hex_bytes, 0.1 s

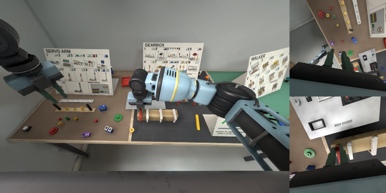R -22 457 302, 0 100 1, 100 0 -3, 13. L -328 281 238, 1 100 0, 60 -1 80, 24. Base. Head 0 49. Camera 1306, 0 76 66, 100 0 0

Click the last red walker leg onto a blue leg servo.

801803736800800800F1F800800800800800800C7B800800800800800
